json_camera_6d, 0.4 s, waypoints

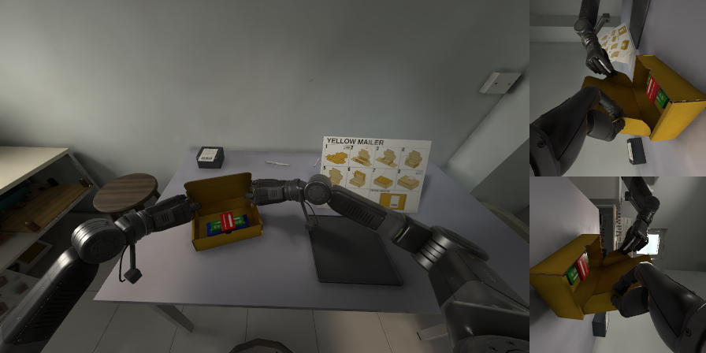R -38 65 598, -48 2 88, -87 11 -48, 0, tips 16 40 122, 23 52 126, 6 53 123, -10 43 56, -22 42 51. L -231 102 550, -3 -7 100, -97 25 -1, 0, tips 16 -39 122, 23 -50 126, 6 -53 122, -10 -43 56, -22 -42 51. Base. Head -15 36. Camera 592, 2 -76 -65
{"right": {"position": [-0.038, 0.065, 0.598], "rotation": [0.108, 0.994, 0.034, -0.869, 0.110, -0.482], "gripper": 0.000, "thumb": [0.016, 0.040, 0.122], "index": [0.023, 0.052, 0.126], "middle": [0.006, 0.053, 0.123], "ring": [-0.010, 0.043, 0.056], "little": [-0.022, 0.042, 0.051]}, "left": {"position": [-0.231, 0.102, 0.550], "rotation": [0.248, 0.966, 0.073, -0.968, 0.249, -0.010], "gripper": 0.000, "thumb": [0.016, -0.039, 0.122], "index": [0.023, -0.050, 0.126], "middle": [0.006, -0.053, 0.122], "ring": [-0.010, -0.043, 0.056], "little": [-0.022, -0.042, 0.051]}, "base": [0.000, 0.000, 0.000], "head": [-0.254, 0.621]}

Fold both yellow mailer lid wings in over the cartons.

{"right": {"position": [-0.036, 0.083, 0.607], "rotation": [0.073, 0.988, 0.138, -0.863, 0.132, -0.488], "gripper": 0.000, "thumb": [0.018, 0.067, 0.108], "index": [0.018, 0.029, 0.114], "middle": [0.005, 0.047, 0.119], "ring": [-0.010, 0.043, 0.056], "little": [-0.022, 0.042, 0.051]}, "left": {"position": [-0.230, 0.120, 0.558], "rotation": [0.229, 0.956, 0.184, -0.973, 0.233, 0.002], "gripper": 0.000, "thumb": [0.020, -0.069, 0.108], "index": [0.017, -0.027, 0.113], "middle": [0.006, -0.049, 0.120], "ring": [-0.010, -0.043, 0.055], "little": [-0.021, -0.041, 0.051]}, "base": [0.000, 0.000, 0.000], "head": [-0.254, 0.621]}
